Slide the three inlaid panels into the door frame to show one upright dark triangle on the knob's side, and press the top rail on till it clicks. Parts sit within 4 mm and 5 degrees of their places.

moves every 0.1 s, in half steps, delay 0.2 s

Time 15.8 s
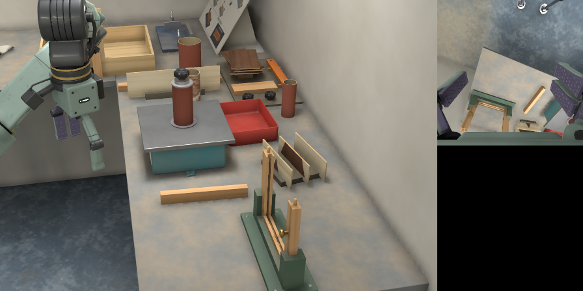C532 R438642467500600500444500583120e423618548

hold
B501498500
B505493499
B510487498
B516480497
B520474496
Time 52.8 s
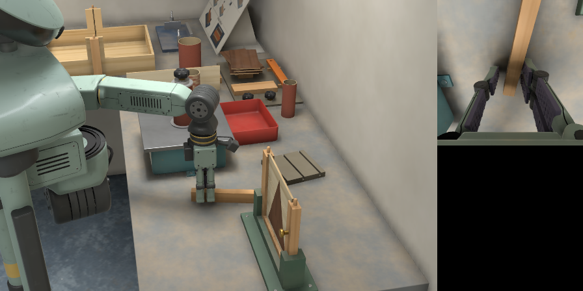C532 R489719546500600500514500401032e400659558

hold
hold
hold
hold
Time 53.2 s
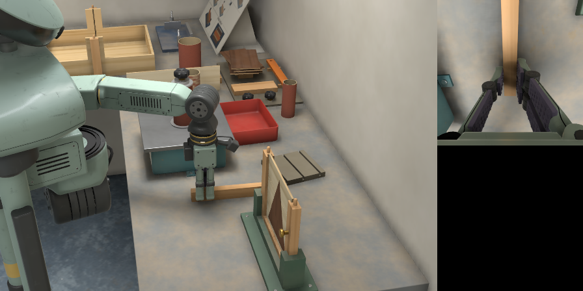C532 R489719546500600500515500401018e399659558

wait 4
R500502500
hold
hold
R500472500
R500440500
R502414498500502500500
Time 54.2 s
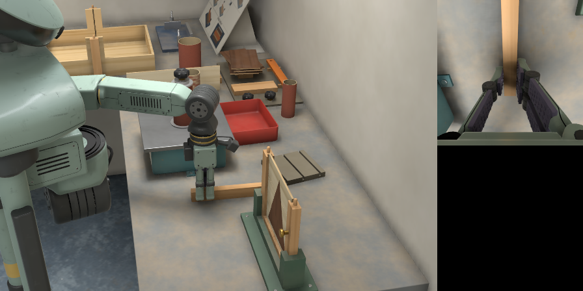C532 R489719546500600500515500401017e400659558

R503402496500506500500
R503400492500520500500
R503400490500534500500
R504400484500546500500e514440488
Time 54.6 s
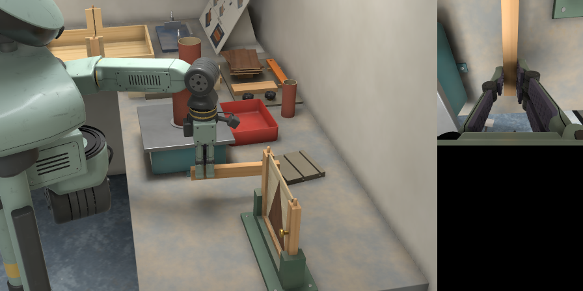C532 R490700546500600500511500401017e400650557

R507400479500552502500e518438488
R510402469500554502500e531454494
R516412460498554500500e538472501
R520428444498556500500
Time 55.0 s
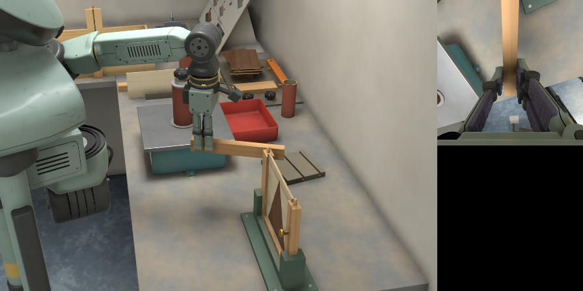C532 R490681542500600501481501402017e403639555

R525444423498558500500
R533466406498564500500
R542486401498566502500
R554496402496570501500
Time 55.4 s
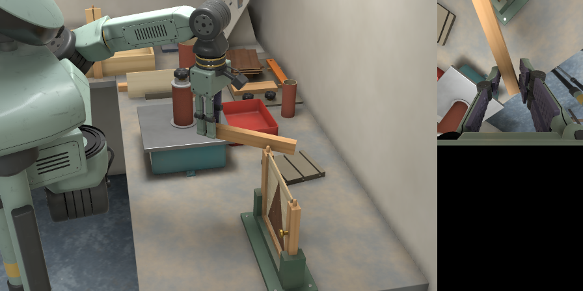C532 R494665532500600501447501415029e412632555

R567500410494568501500
R581500410490570499500
R499500496500500500500 B500500500
hold
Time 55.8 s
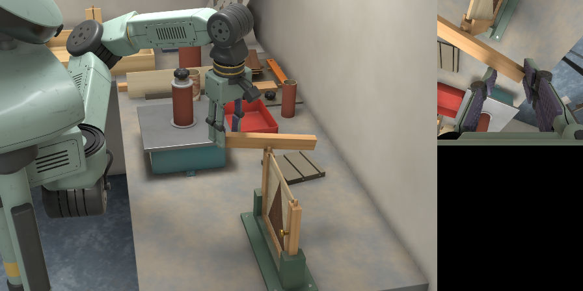C532 R503662519498600507424503435041e429628555

hold
hold
hold
hold
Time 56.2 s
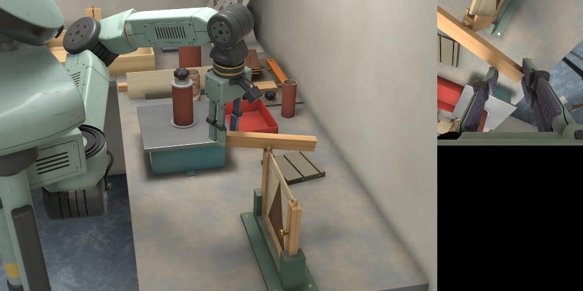C532 R502661520497599510427505432037e428626554

R501502494
hold
R501502496
R500502498
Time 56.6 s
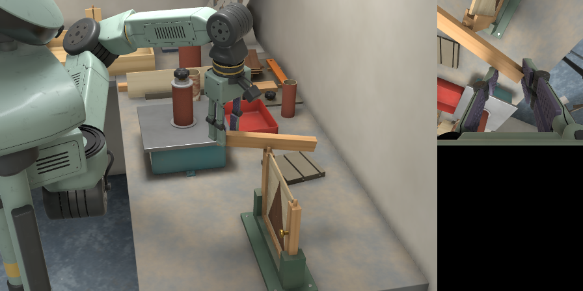C532 R502661520498600509426504433037e427627555

R500502498
R502502498
R502502500
hold
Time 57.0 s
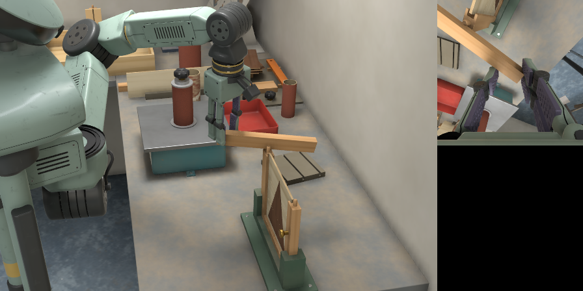C532 R502661521498600508425504434036e427627555

R500502500
R500502498496502499500
R499504496496496499500
R497504494496488499500
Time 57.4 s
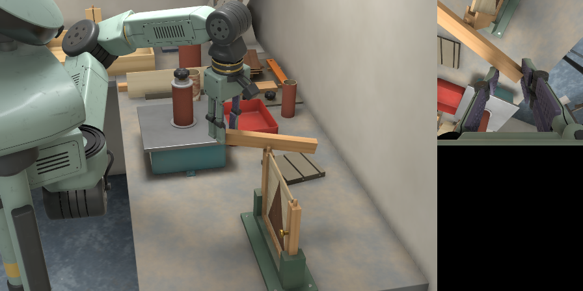C532 R502661522498600508425504434034e427628555

R495502493496480497500
R495502495496476497500
R493504495496472497500
R495504495494470497500
